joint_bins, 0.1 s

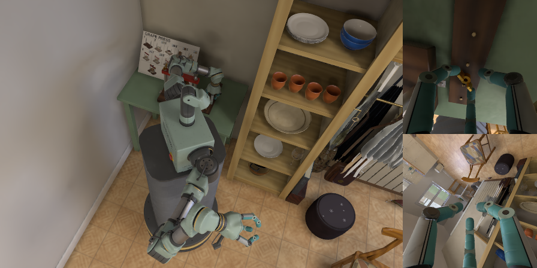R joints 97 140 -26 120 155 -115 -48, 87 -540 622, 78 -27 -56, 26 96 -11, 30, tips 0 -23 147, 20 11 147, -20 11 147. L joints 35 68 -60 87 -131 83 -7, 382 498 35, -6 0 -100, 100 1 -6, 44, tips 0 26 144, 28 -13 146, -30 -14 146. Torso joints 448. Base. Camera -256 -749 1713, 23 50 -84, 94 -34 6

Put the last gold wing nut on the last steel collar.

128 128 128 128 128 128 128 54 128 128 128 128 128 128 128 128 128 133 133 129 136 128 136 128 52 128 128 128 128 128 128 128 128 128 128 128 128 128
